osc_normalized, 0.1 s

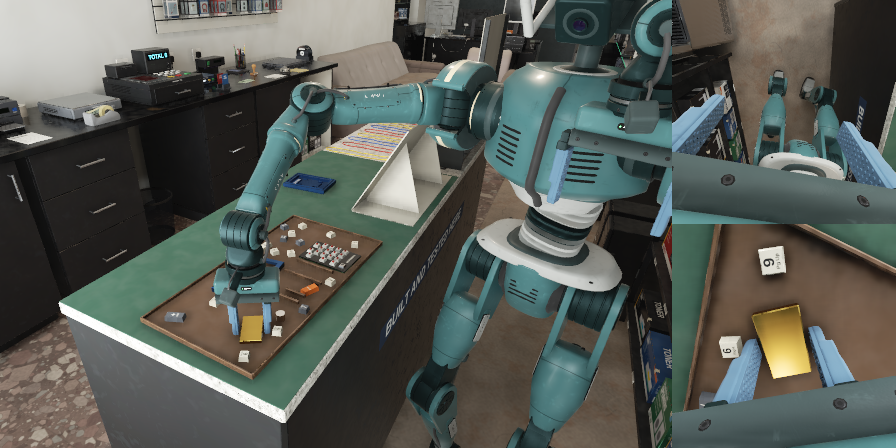R 553 -305 868, 0 0 -100, 76 -65 0, 48. L 319 148 1202, 0 0 -100, 0 -100 0, 110. Base. Camera 911 251 1440, -64 -61 -48, -70 72 2

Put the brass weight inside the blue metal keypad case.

[0.000, 0.000, 0.000, 0.000, 0.000, 0.000, 0.48, 0.000, 0.000, 0.000, 0.000, 0.000, 0.000, -1.00, 0.000, 0.000, 0.000]
